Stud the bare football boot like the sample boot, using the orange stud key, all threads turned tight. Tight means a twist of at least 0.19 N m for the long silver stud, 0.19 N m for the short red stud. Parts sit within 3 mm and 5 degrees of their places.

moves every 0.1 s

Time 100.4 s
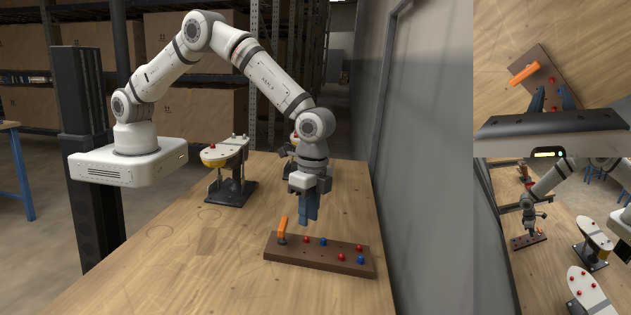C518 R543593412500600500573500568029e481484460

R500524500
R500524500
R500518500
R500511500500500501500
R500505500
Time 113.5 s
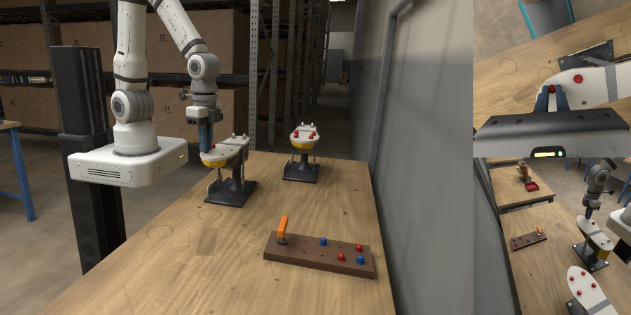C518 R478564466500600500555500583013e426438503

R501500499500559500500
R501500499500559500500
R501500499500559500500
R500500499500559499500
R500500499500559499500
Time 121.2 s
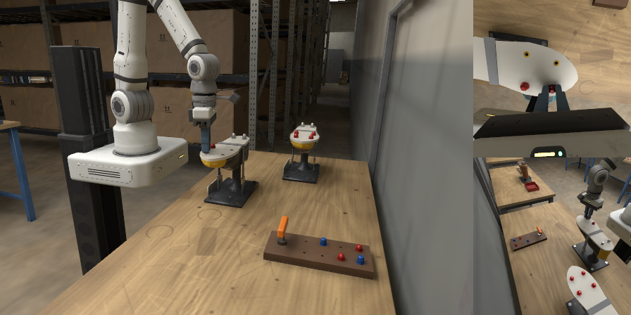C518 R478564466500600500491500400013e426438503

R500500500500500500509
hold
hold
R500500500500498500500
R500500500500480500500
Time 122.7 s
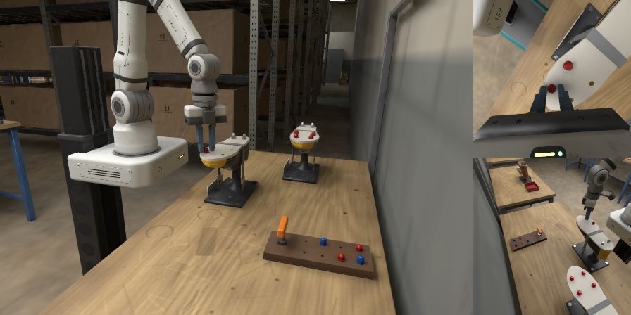C518 R479564466500600500588500547022e426438502

R500500500500441500500
R500500500500441500500
R500500500500441500500
R500500500500441500500
R500500500500441500500
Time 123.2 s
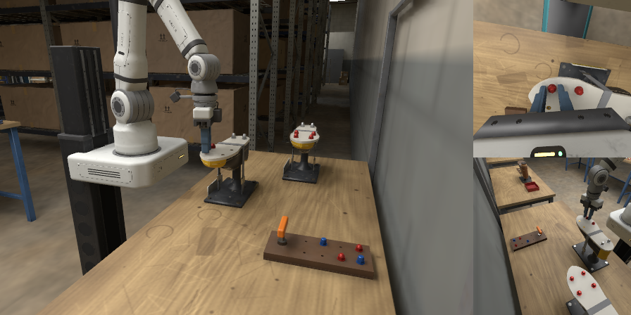C518 R479564466500600500499500600022e426438502

R499499500500441500500
R499499500500441500500
R500500500500441500500
R500500500500441500500
R500500499500441499500
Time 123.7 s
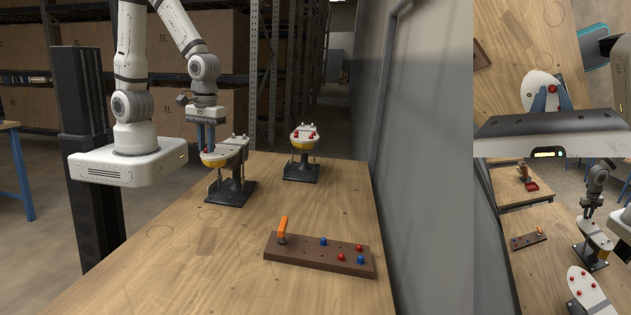C518 R479564466500600500416500554022e426438502

R500500500500441499500
R500500500499441500500
R500500500499443500478
R500500500500461500500
R500500500500483500500
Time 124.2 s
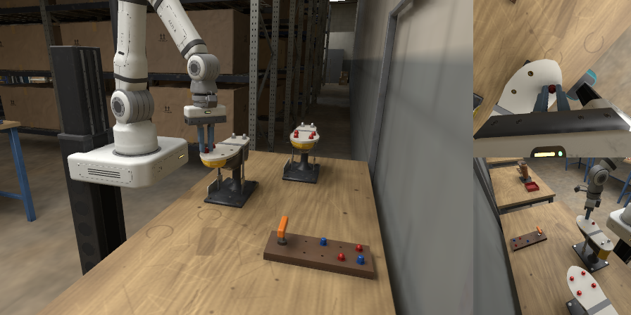C518 R478564466500600500409500459014e426438503

hold
R500500500500502500500
R500500500500520500500
R500500500500543500500
R500500500500556500500
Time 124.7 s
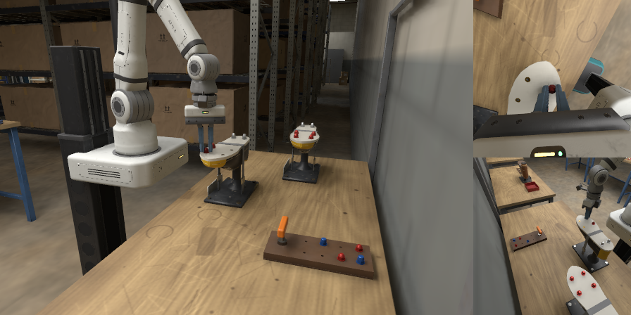C518 R478564466500600500400500498013e426438503

R500500500500559500500
R500500500500559500500
R500500500500559500500
R501500500500559500500
R501500500500559500500
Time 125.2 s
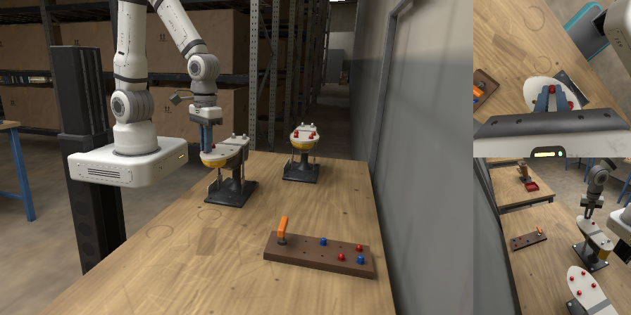C518 R478564466500600500452500588013e426438503

R501500500500559499500
R501500500500559499500
R501500500500559500500
R501500499500559500500
R501500499500559499500
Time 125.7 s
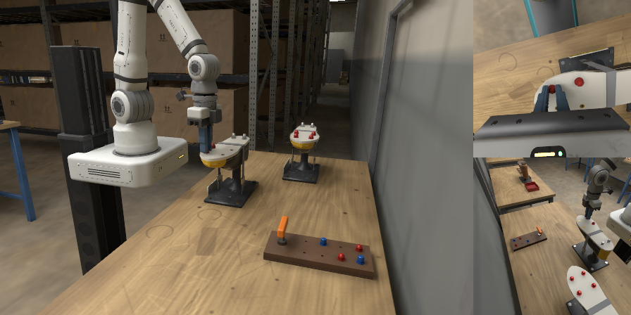C518 R478565466499600500555500583013e426438502

R501500499500559499500
R501500499500559500500
R500500499500559500500
R500500499500559500500
R500500499500559500500
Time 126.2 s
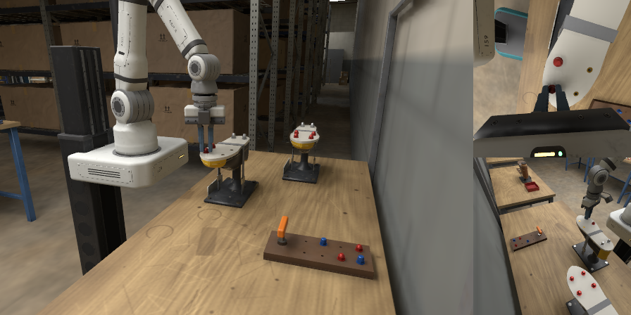C518 R478565466499600500600501500013e426438502

R500500499500559500500
R500500499500559500500
R500500499499559500500
R500500499499559500500
R500500499500559500500
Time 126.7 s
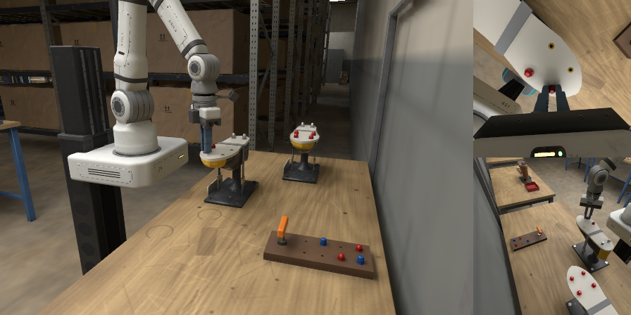C518 R479565466500600500537500407013e426438502

R500500499500558500500
R500500499500540500500
R500500500500516500500
hold
hold
R500500500500500500510
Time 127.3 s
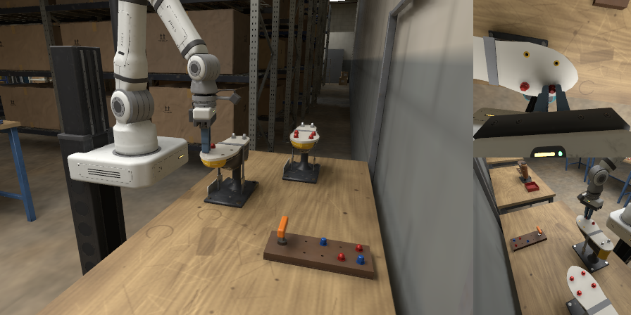C518 R479565466500600500491500400013e426438502

R500500500500500500509
hold
hold
hold
hold
R500498500
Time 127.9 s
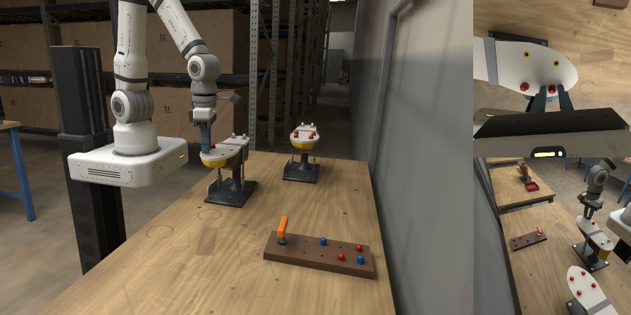C518 R479565466500600500491500400022e426438502

R500494500
R500490500
R500485500
R504482496500497500507
R513484488500489500500
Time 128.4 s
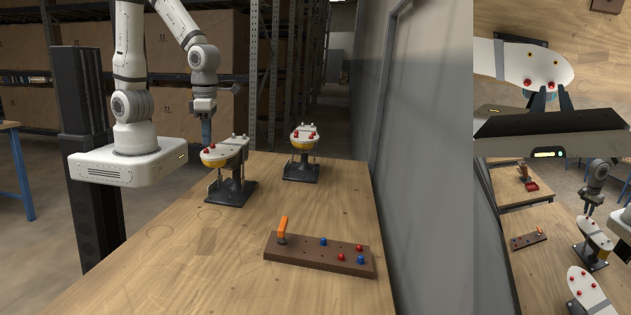C518 R480558465500600500495500400027e423438505

R524489478500481500500
R536495467500475500500
R544500461500472500500
R547505459500469500500
R546509459499466500500
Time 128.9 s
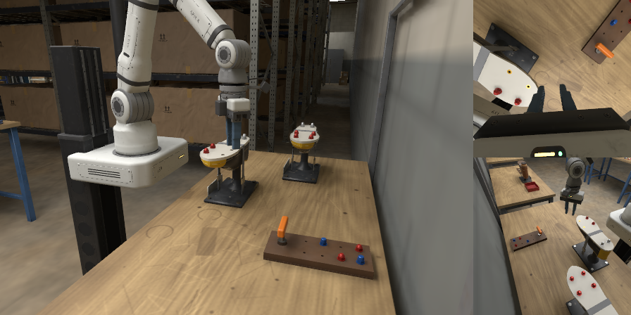C518 R501557446499600501544501410029e439442493

R546513458499464499500
R545517459500462499500
R545520460500461499500
R544522461499460500500
R544523461499460499500
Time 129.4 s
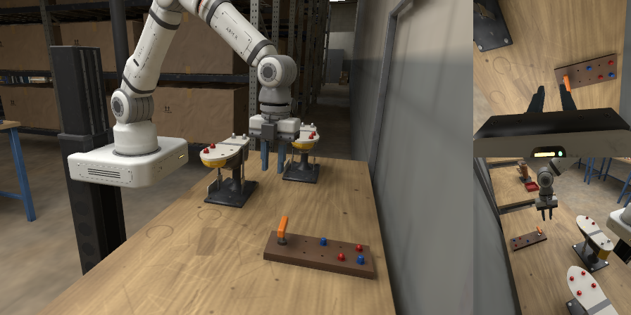C518 R522565426499600500589501454029e461457475

R544524461500460499500
R544524460500461499500
R544524461499462499500
R544524461499464499500
R542524463499466499500
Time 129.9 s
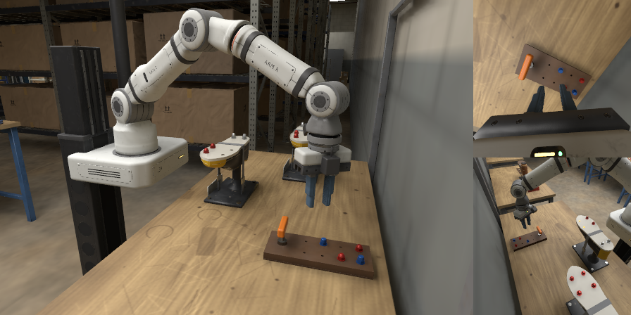C518 R546578406500600501597500523029e479483459

R536525468499469499500
R527524476499472500500
R515519486500475500500
R507513493500481499500
R503506497
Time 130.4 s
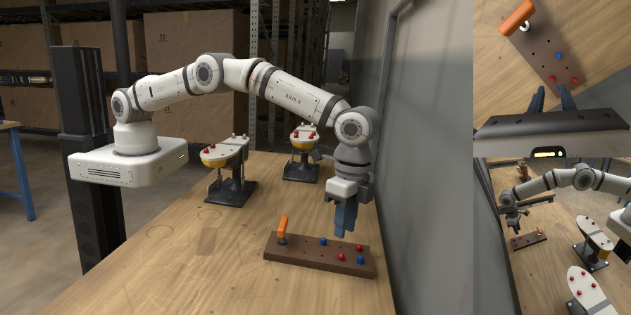C518 R558590395500600501574500568029e488509452

R501502500499498499500
hold
R499498500500500500500
R499499500
hold
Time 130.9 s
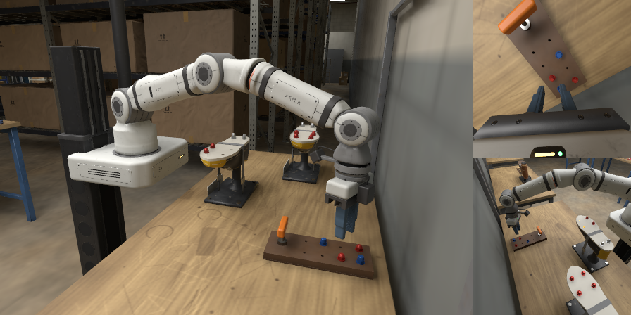C518 R558590395500600500573500568029e488509452

R500502500
R500505500
R500511500
R500518501
R500523501
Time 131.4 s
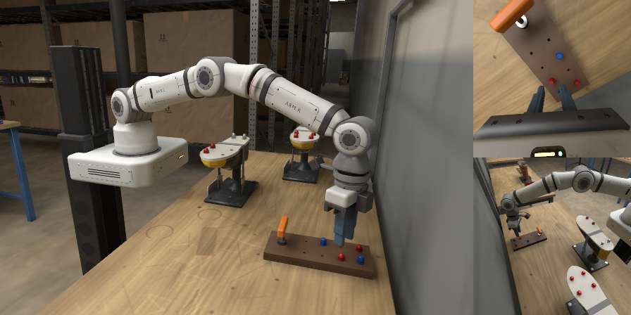C518 R558596395500600500573500568029e489511451

R500525500
R500522500
R499517500
R499510500
hold
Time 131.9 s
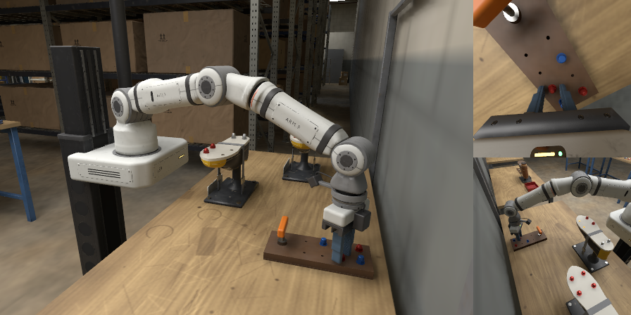C518 R558605395500600500573500568029e490517450

hold
R500500500500500500471
hold
hold
R500499500
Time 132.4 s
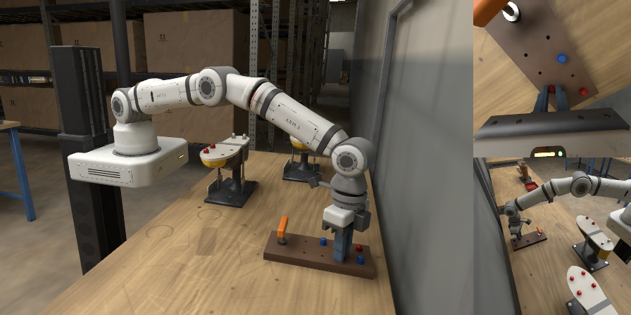C518 R558605395500600500573500568014e490517450

hold
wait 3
R500495500
R500489500
R500482500
R498478502500498501500
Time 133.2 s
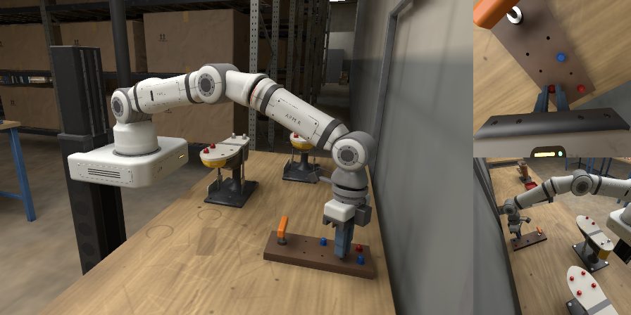C518 R558601395500600500573500568013e489515451

R494475508500487501500
R488474516500475500500
R480472526500468500500
R473472534500466500500
R471472538500464500500
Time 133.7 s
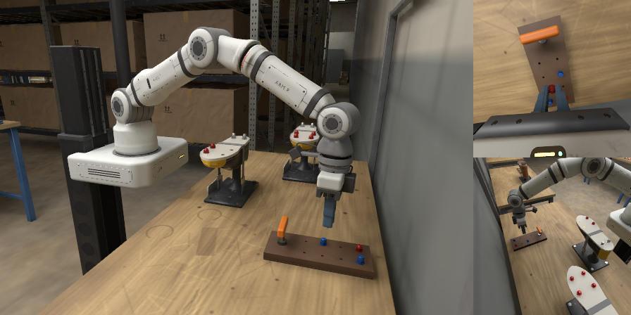C518 R550587405500600500537500593013e483491458

R470472539500463500500
R469473539500462501500
R469474540500462501500
R469474540500461501500
R469474540501460501500
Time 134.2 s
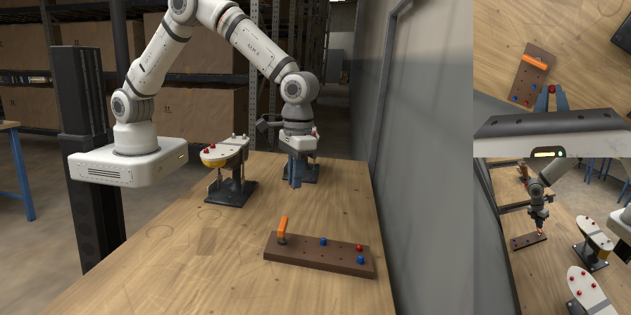C518 R536574424500600499475501597013e470464472

R469474539501460501500
R470474539500460500500
R470474540500460500500
R469475540500460501500
R469478541500460501500
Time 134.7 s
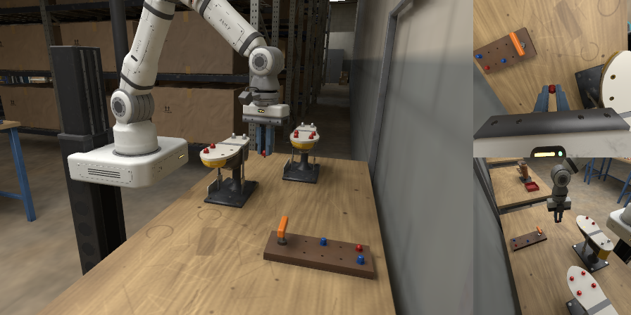C518 R517559447501600499412501548013e452448488

R468481542501461501500
R468486542501462500500
R468491541501463500500
R472498536500464501500
R478504529500465501500
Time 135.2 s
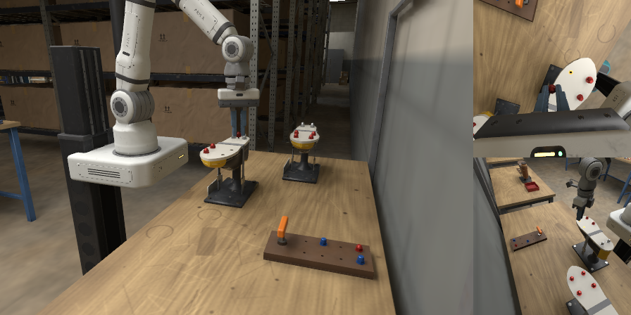C518 R502553467501600500401501486013e433439502

R487509518500466500500
R493510509501470500500
R498506503501482500500
R500502500500493500500
hold
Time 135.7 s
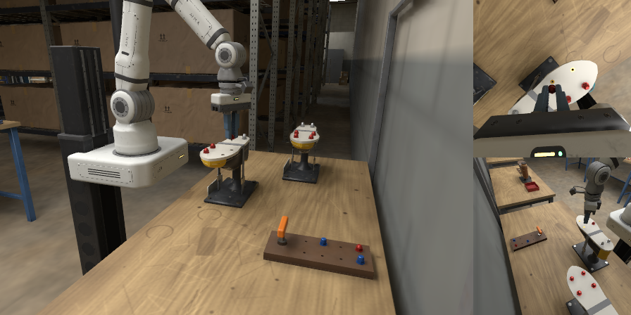C518 R497556474501600500419501442013e431439504

hold
R500506500
R500512500
R500515500500500501500
R500514500
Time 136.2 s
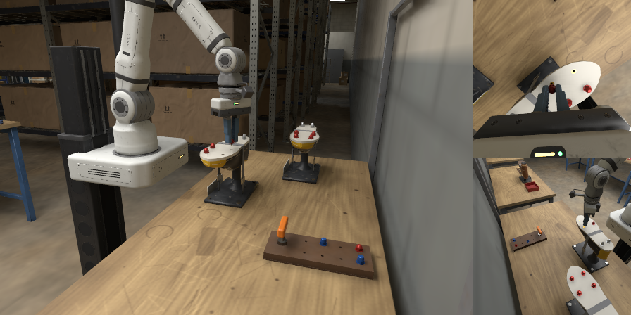C518 R497561474500600500419500441013e434440502

R500510500
R500506500
R500503500
R500503500500504500500
R500502500500525500500
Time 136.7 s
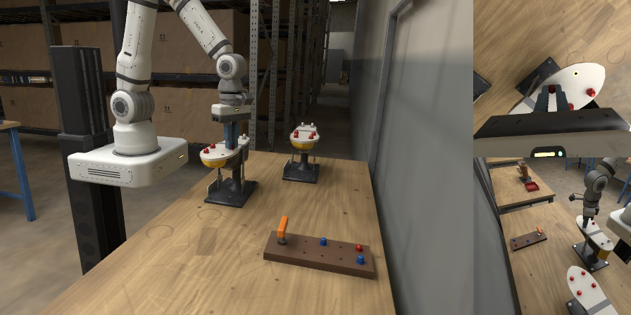C518 R497564474500600500418500443013e437440501

R500501500500546500500
R500501500500557500500
R499501500500559500500
R499501500500560500500
R499501500500560500500
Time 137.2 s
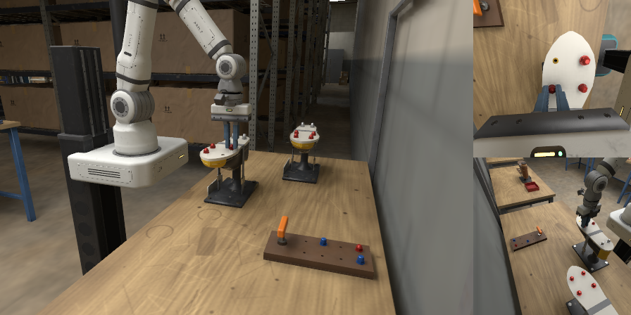C518 R497564474500600500403500526013e436440501

R499501500501559500500
R499501500501559500500
R499501500500560500500
R499501500500560501500
R499501500501560500500
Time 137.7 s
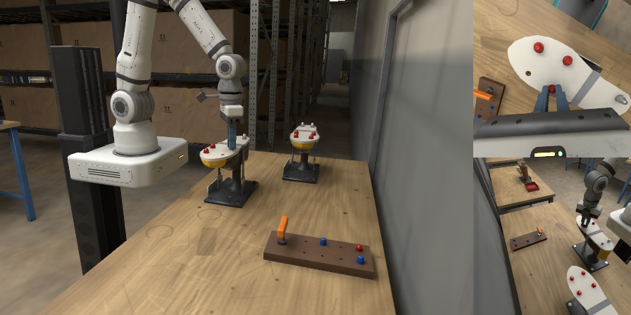C518 R497564474500600500489500599013e436440501

R499501500501559500500
R499501500500559500500
R499501500500560501500
R499501500501560500500
R499501500501559500500
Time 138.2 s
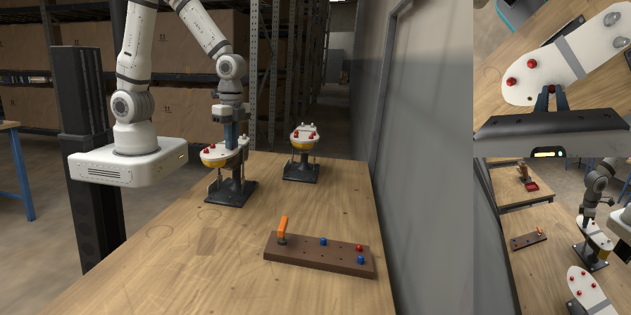C518 R497564474500600500583500555013e436440501

R499501500501559500500
R499501500500560500500
R499501500500560500500
R500501500501559500500
R500501500501559500500
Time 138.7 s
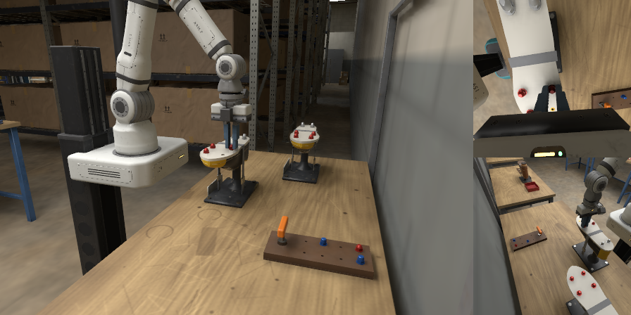C518 R497564474500600500592499462013e436440501

R500501500500560500500
R500501500500560501500
R500501500500555500500
R500501500500535500500
hold
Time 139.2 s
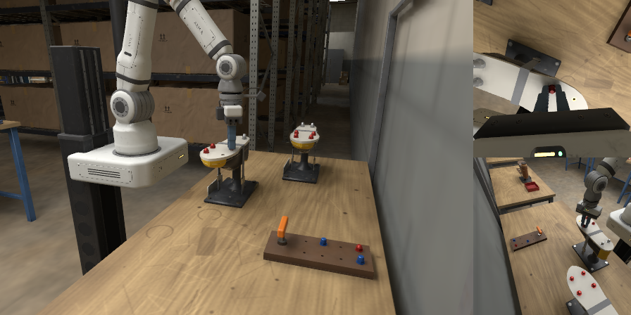C518 R497564474500600500512500401013e437440501

hold
R500501500500500500500
R500501500500500500510
R500501500500500500509
hold
hold
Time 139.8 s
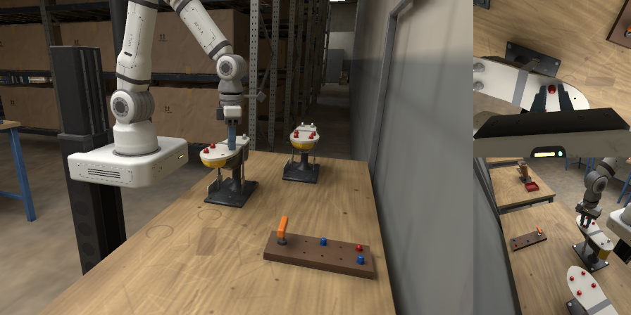C518 R497565474500600500510500400022e437440501

R500500500500496500500
R500499500500476500500
R500499500500454500500
R500500500500443500500
R499500500500441500500
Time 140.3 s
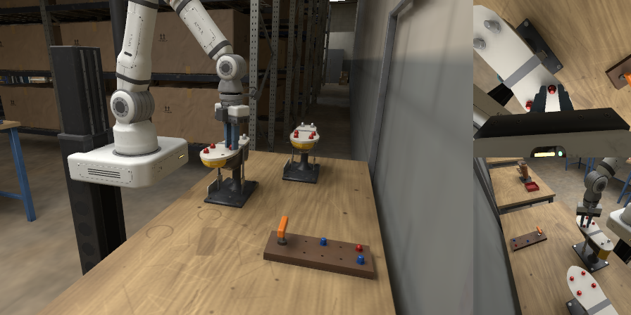C518 R497565474500600500570500428022e437440501

R500500500500441500500
R500499500500441500500
R500499500500441500500
R500500500500441500500
R500500500500441500500
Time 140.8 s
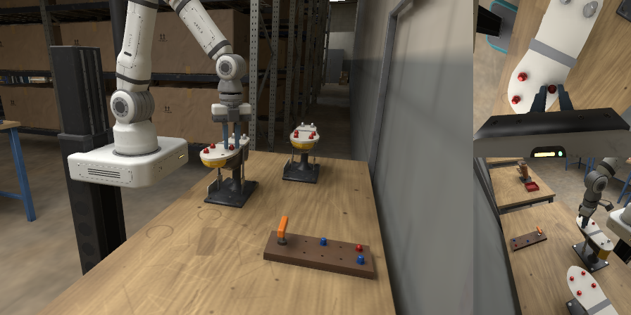C518 R497564474500600500596500529022e437440501

R500500500500441500500
R500499500500441500500
R500500500500441500500
R500500500499441500500
R500500500499441500500
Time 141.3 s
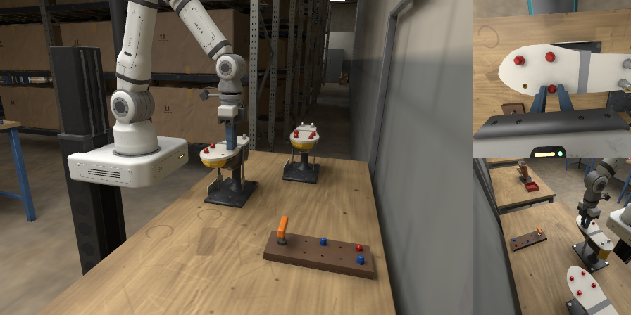C518 R497564474500600500529500596022e437440501

R499499500500441500500
R500499500500441500500
R500500500500441500500
R500500500500441500500
R500500500500441500500
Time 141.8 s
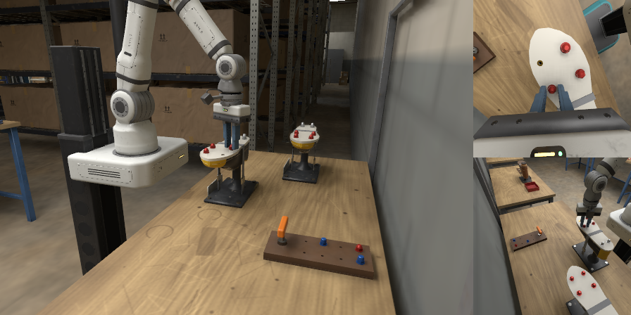C518 R497564474500600501422500562022e436440501

R500500500500441500500
R500500500499441500500
R500499500499441500500
R499499500500441500500
R500500500500445500478
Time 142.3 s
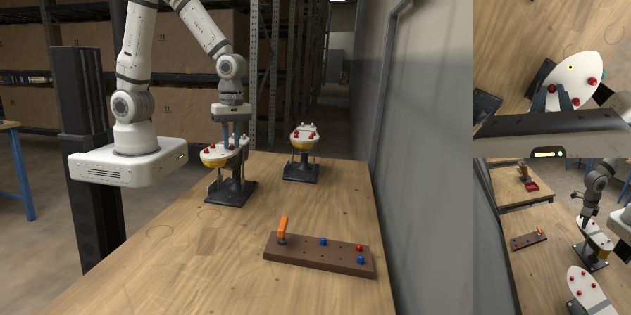C518 R497564474500600500405500469022e436440501

R500500500500465500500
hold
hold
R500500500500504500500
R500500500500524500500
